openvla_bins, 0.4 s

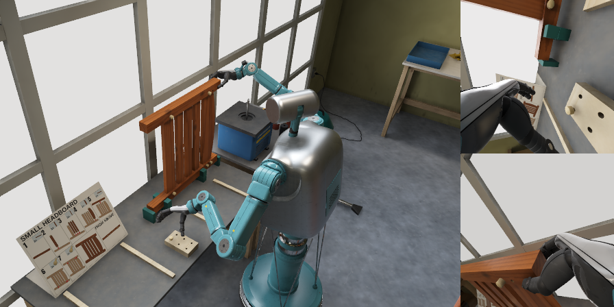R -82 -360 2067, -52 72 -46, -85 -35 40, 38, tips 16 18 124, 21 71 126, 5 71 125. L -276 341 1816, -44 90 1, 84 41 -36, 96, tips 15 23 117, 21 -114 120, 4 -114 121. Base. Camera 1474, 6 -81 -59

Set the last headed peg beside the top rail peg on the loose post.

128 128 128 128 128 128 63 128 128 128 128 128 128 128 128 128 128 133 131 170 152 104 255 128 122 132 128 137 131 128 139 130 128 128 128
